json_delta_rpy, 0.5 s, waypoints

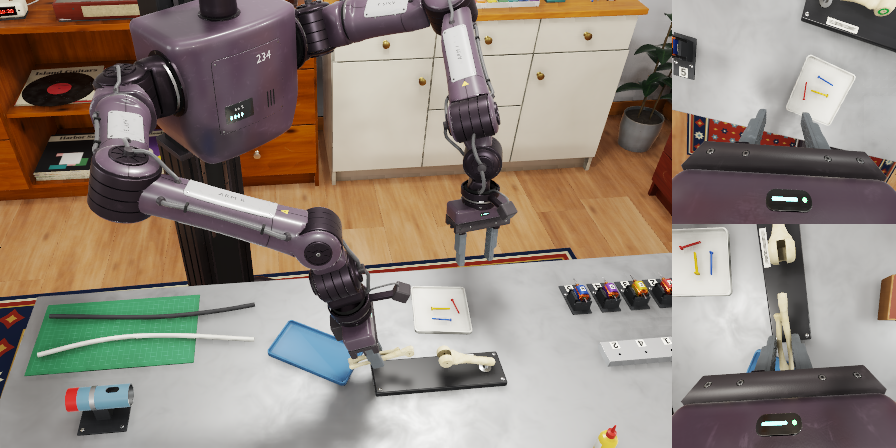R 614 -119 59, 21 26 -94, 77 -64 -1, 21. L 601 168 100, 16 -9 -98, -46 -89 1, 50. Camera 1060 -629 927, -56 52 -65, 68 73 0

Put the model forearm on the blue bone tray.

{"right": {"position": {"x": -66.8, "y": -29.7, "z": 12.8}, "rotation": {"roll": -8.1, "pitch": 7.6, "yaw": -17.4}, "grip": 0.14}, "left": {"position": {"x": 2.1, "y": 3.0, "z": 3.8}, "rotation": {"roll": 0.1, "pitch": 0.0, "yaw": 0.0}}}
